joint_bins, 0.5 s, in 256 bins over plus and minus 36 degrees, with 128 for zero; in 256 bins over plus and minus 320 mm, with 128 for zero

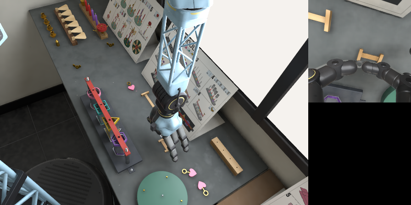R joints 66 77 0 104 -18 -1 76, 277 -490 48, 1 0 -100, -56 -83 0, 7, tips 0 -17 158, 30 101 174, 0 14 160, -30 101 174. Torso joints 874. Camera -172 -514 905, 57 9 -82, 23 -97 6

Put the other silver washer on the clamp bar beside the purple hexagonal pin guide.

123 100 109 175 50 102 86 0 128 128 128 128 128 128 128 128 128 128 128 128 128
